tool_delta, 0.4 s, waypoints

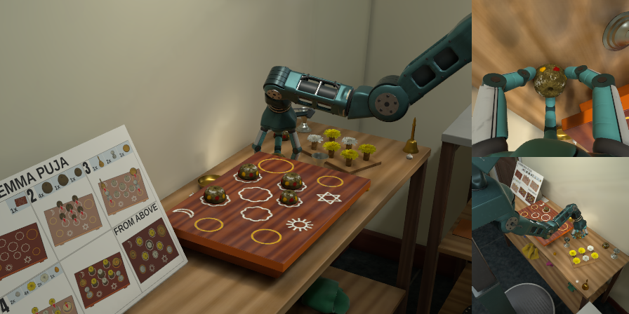R 124 740 1696, 0 100 0, -11 0 -99, 52, tips 0 -34 152, 30 17 152, -29 17 152. Base. Camera 763, 1 40 92, 100 -3 0

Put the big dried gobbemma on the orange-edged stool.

R497516432500500500485t500508498i489494497m512493496 B500500500
